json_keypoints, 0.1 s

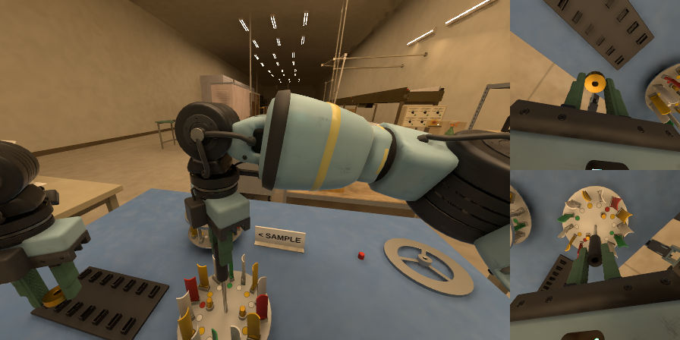R 459 44 196, -1 1 -100, -83 -56 0, 21. L 430 308 152, -1 0 -100, 24 -97 0, 31. Base. Camera 228 -4 434, 94 -4 -35, -5 -100 0
{"right": {"points": [459.6, 43.2, 316.0, 475.8, 55.5, 196.0, 442.1, 32.8, 196.0]}, "left": {"points": [430.5, 307.7, 272.0, 435.8, 283.4, 151.9, 423.4, 332.3, 152.0]}, "base": [0.0, 0.0, 0.000]}

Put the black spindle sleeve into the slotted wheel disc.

{"right": {"points": [460.7, 43.2, 286.0, 468.4, 49.8, 166.0, 451.5, 38.4, 166.0]}, "left": {"points": [430.9, 307.6, 271.9, 432.4, 297.9, 151.9, 427.4, 317.6, 152.0]}}
